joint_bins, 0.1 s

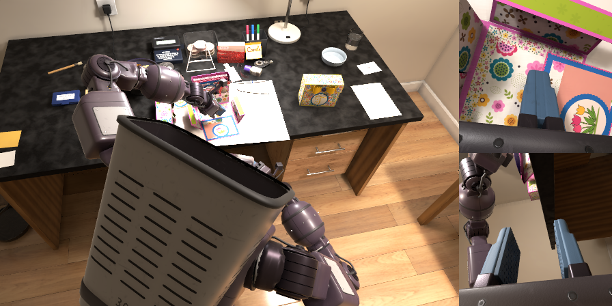R joints 68 38 -43 116 -98 19 48, 614 95 754, 17 99 0, 0 0 -100, 40. L joints -26 125 50 108 -97 20 21, 770 309 783, 53 -35 -78, -55 -84 1, 0. Torso joints 26. Camera -81 -234 1843, 52 30 -80, 54 -84 4

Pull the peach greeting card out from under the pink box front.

128 128 128 128 128 128 128 109 128 128 129 134 115 130 142 0 128
